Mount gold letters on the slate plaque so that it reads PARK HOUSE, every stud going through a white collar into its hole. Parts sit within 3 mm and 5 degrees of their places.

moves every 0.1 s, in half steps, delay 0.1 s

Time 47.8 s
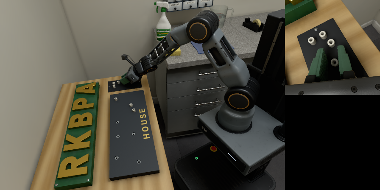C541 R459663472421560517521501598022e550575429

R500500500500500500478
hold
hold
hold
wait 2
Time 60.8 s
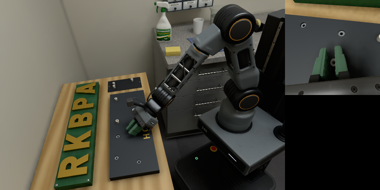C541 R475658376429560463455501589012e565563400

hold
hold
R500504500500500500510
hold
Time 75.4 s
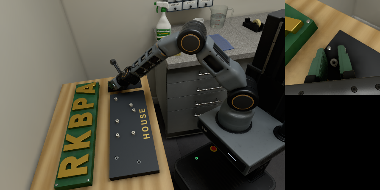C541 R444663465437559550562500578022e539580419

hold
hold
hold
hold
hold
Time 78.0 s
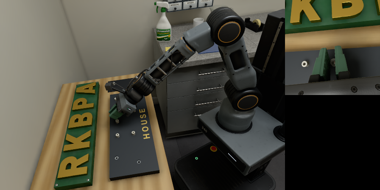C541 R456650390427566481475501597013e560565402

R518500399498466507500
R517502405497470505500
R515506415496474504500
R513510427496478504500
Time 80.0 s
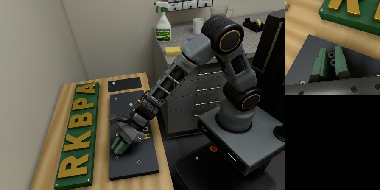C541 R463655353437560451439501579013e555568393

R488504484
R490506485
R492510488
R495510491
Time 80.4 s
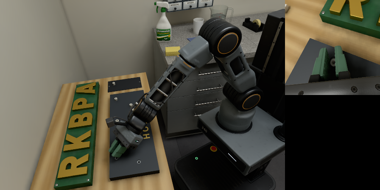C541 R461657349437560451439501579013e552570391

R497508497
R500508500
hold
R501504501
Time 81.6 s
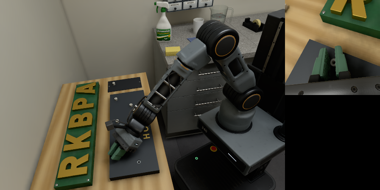C541 R461659349437559450439501579022e551570391

hold
R500498500
R499488499
R499474501
R498466515500502500500
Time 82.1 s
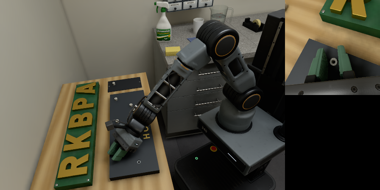C541 R460657349437559451439501579022e553569391

R495464534500506500500
R492472558500510500500
R489482579500512500500
R487492597500514500500
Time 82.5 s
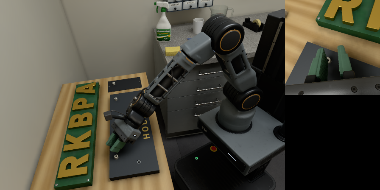C541 R459651355435559453442501582022e556567394

R486498605500518500500
R484502612500522500500
R484500615500522500500
R486500614500522500500
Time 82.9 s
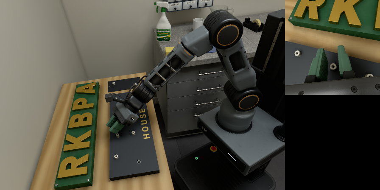C541 R456650377429559462453501588022e557566401

R486500614500524500500
R484500612500526500500
R483500614501526499500
R484500615501524499500
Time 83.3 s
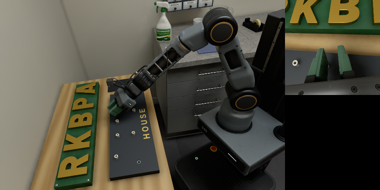C541 R453650402424559474469501595022e557567407

R486500614500524500500
R486500614501526501500
R486500614501526501500
R486500614500524500500
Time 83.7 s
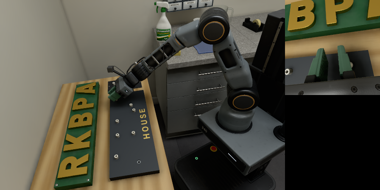C541 R449650429420559490489501599022e554569415

R486500614500522500500
R487500610501520499500
R489502603501518499500
R490506591500516500500
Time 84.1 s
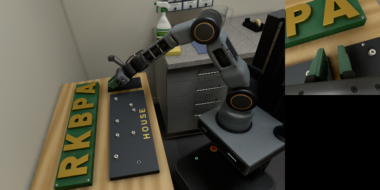C541 R447650453420560503504501600022e550573423

R491514577500514500500
R493522559501510501500
R495528542501508501500
R495526528500506500500
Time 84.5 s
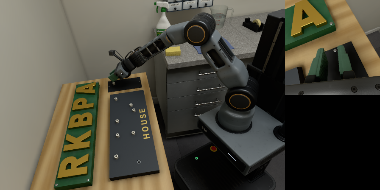C541 R445654468420560510513501599022e546578428

R496520517
R501512507
hold
hold
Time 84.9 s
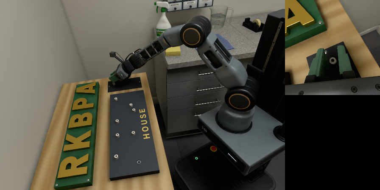C541 R444658471421560511515501599022e545580430

R499498499
hold
hold
R495508497
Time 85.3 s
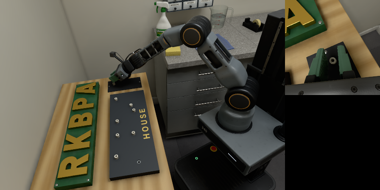C541 R444658471421560511515501599022e545580430

R489514494
R490520495
R496518498
R497516500
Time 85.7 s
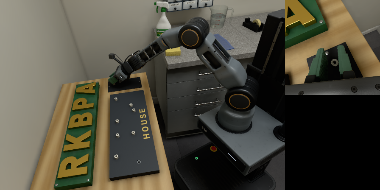C541 R443661470421560511515501599022e542582430

R499512499
hold
hold
R500500500
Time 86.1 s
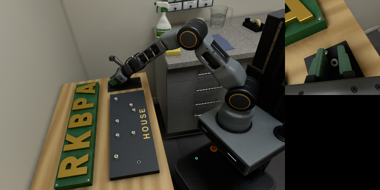C541 R442663470421560511515501599022e542583431

R500500500500502500478
hold
R500500500500500500500
hold
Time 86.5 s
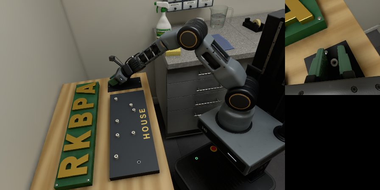C541 R442663470421560512515501599022e542583430

hold
hold
hold
hold
R500492500
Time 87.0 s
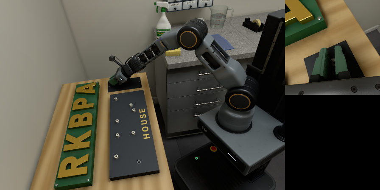C541 R442663470421560512515501599012e542583431

R500482500
R500468497
R502456493500496500500
R507452475500492500500
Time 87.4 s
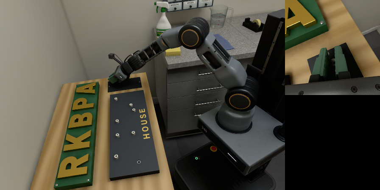C541 R442658470421560511515501599012e543581430

R517458450500490500500
R525470422500486500500
R530486404500482500500
R533496396500480500500
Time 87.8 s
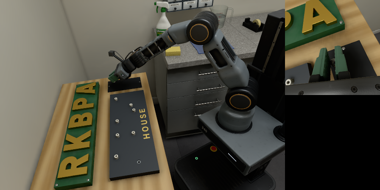C541 R447650458420560504506501600012e549574424

R534500393500480500500
R535502392500478500500
R535502389499474499500
R537502390499474499500
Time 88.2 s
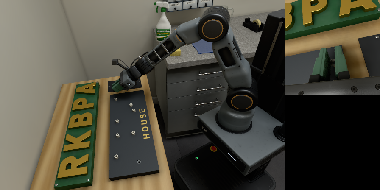C541 R455650432420559490488501599012e558567414

R537502390500474500500
R535502389500474500500
R535502389500472500500
R537500390499472499500
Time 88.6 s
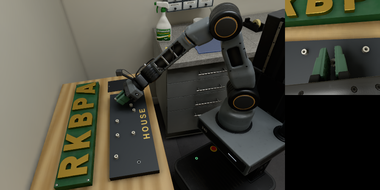C541 R462650412423560478472500596012e562564410

R535500392499474499500
R535502392500474500500
R537502390500474500500
R536500393500476500500
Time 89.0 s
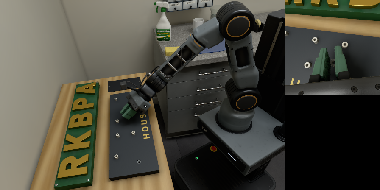C541 R471650386429560462453500588012e568562403

R536500393500476500500
R535500397497478500500
R531502406499480499500
R528504417500484500500
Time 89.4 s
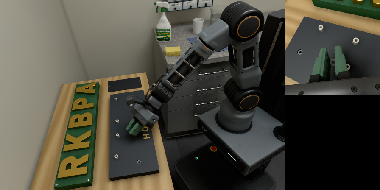C541 R479650364436560451439501580012e571561399

R524508428500488500500
R522514440500490500500
R517518453500492500500
R511518467500494500500
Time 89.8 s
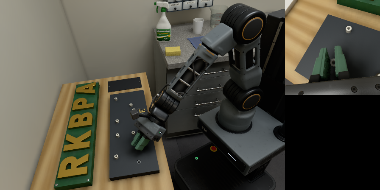C541 R483652352440560447434500575012e570562397

R507518478
R504514489500498500500
R502506496
hold
